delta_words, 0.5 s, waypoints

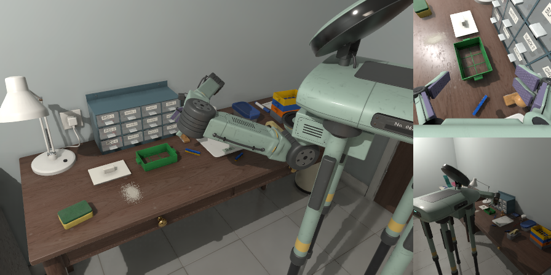R -112 632 1086, -63 77 -14, -22 0 98, 120. Base. Camera 770, 2 53 85, 100 -3 0

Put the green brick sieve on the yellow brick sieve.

R left 67 down 74 near 49 ccw 18 B500500500
